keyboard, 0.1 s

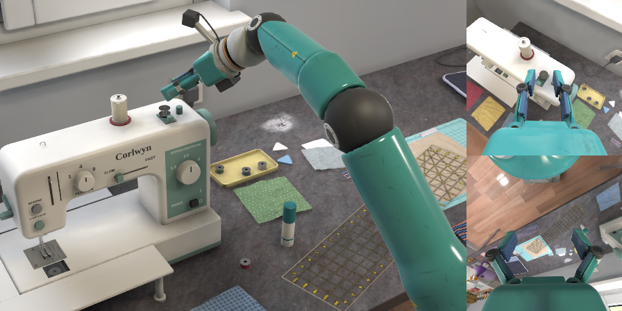R 479 527 950, 0 100 0, -100 0 -9, 96. L -95 641 1192, -70 63 34, 44 0 90, 33. Camera 1853, 1 55 83, 100 -2 0

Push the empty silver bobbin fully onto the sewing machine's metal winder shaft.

L> d13 r7 s7 z40
